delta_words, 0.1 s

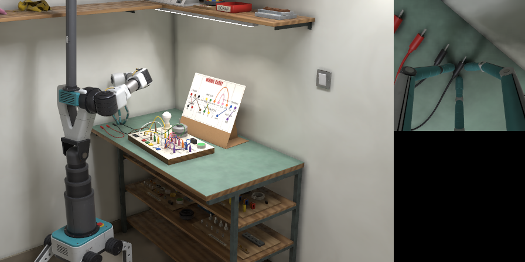R -491 1103 3217, 1 100 6, 73 -5 68, 22, tips 0 -17 199, 15 9 199, -15 8 199. Base. Camera 1935, 0 34 94, 100 0 0

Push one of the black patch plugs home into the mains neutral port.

R right 1 down 2 tipaway 0 open 1t500500500i500500500m500500500 B500500500
